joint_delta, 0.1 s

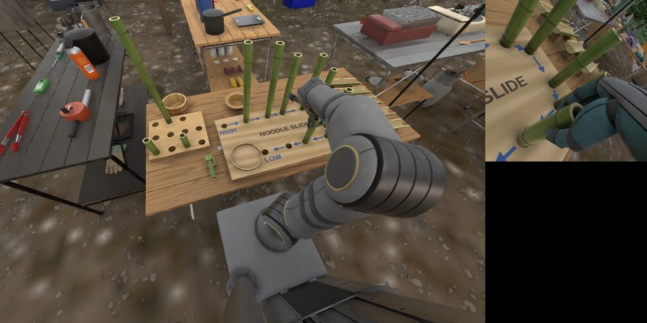R joints -26 -12 -53 123 -52 50 79, 351 -256 131, 0 -2 -100, 22 -98 2, 21, tips 14 22 104, 18 56 105, 3 55 105. Torso joints 357. Base. Head -17 59. Camera 4 138 593, 50 -15 -85, -29 -96 0

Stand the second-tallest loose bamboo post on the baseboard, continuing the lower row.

R501503500505498494506486t501516496i500490497m500496498 B500500500 E501500
